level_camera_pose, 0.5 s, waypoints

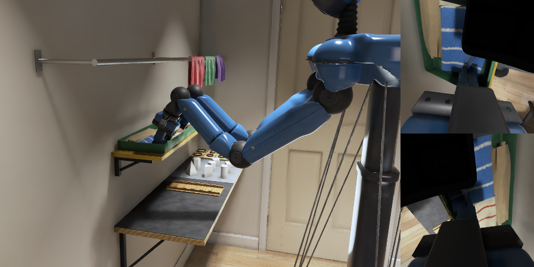R -132 353 1498, -50 86 12, -81 -51 31, 3. L -171 353 1395, -44 86 24, 81 50 -31, 3. Base. Camera 1468, 0 22 98, 100 -2 0
R467588625450586512419449531003 L457588599456586524581550469003 B500500500

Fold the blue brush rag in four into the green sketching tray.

R466587625451586510419450530020 L456587599456586524581550470020
